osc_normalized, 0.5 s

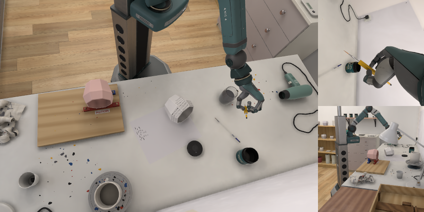R 701 -212 204, 32 -50 -80, 94 24 23, 3, tips 18 31 106, 19 55 108, 6 42 69. Base. Camera 515 -713 891, -15 37 -91, 78 61 12

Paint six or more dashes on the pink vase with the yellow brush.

[0.592, -0.461, -0.020, -0.493, -0.080, 0.148, 0.97, 0.000, 0.000, 0.000, 0.000, 0.000, 0.000, 0.000, 0.000, 0.000, 0.000, 0.000, 0.000]
